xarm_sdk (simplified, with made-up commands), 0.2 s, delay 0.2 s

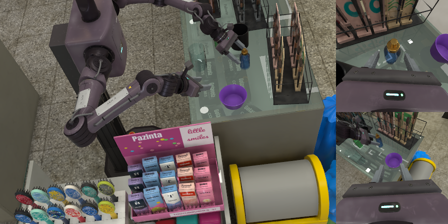R 484 -281 1284, 59 49 -64, 64 -77 0, 44. L 660 17 1090, 64 -40 -65, -52 -85 1, 71. Camera 547 -1291 2503, -13 58 -80, 99 -1 -17
right.set_servo_cartesian([483.6, -281.4, 1284.0, -179.9, -49.9, 39.3])
right.set_gripper_position(344)
left.set_servo_cartesian([660.0, 17.4, 1090.1, 179.5, -49.4, -31.2])
left.set_gripper_position(549)

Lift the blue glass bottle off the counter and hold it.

right.set_servo_cartesian([482.9, -281.3, 1284.3, -179.9, -49.9, 39.4])
left.set_servo_cartesian([675.6, 7.4, 1074.1, 179.5, -49.7, -31.2])
